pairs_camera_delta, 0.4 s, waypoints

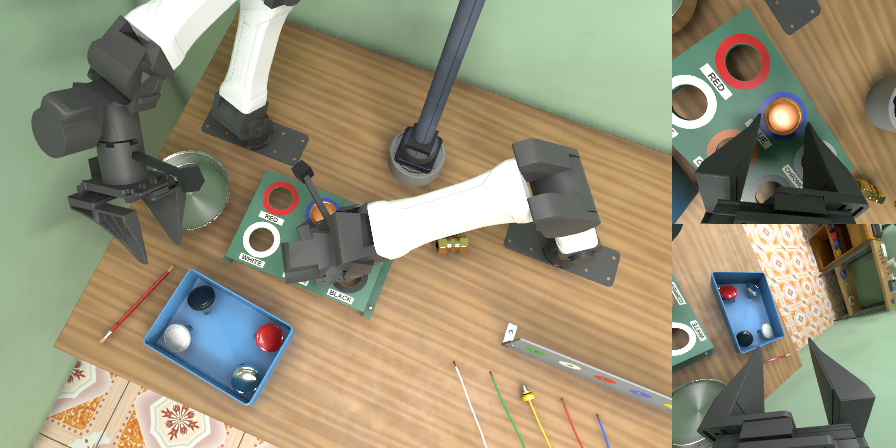R -236 29 740, 1 91 41, -47 37 -80, 60. L -17 -12 929, -12 -8 99, 93 -35 9, 58. Camera 950, 0 -30 -95

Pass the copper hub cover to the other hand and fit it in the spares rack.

L: position x=-1 y=-10 z=-38 rotation rx=-0.4 ry=+0.3 rz=+0.1 grip=+9
